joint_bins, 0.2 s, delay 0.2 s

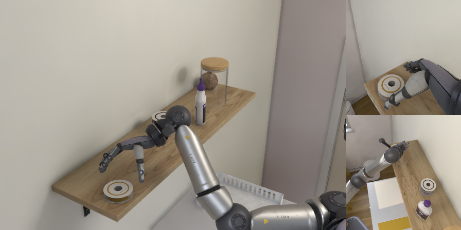R joints 89 -14 -141 76 -10 105 -172, 628 -152 47, 26 64 -72, 96 -22 16, 81, tips 11 -14 102, 18 90 104, 3 91 105, -11 92 102. Torso joints 791. Camera 467 698 663, 3 -88 -47, -100 -3 -1

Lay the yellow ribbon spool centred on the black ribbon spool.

128 128 128 128 128 128 128 255 128 128 128 128 128 128 128 128 128 128 128 128 128
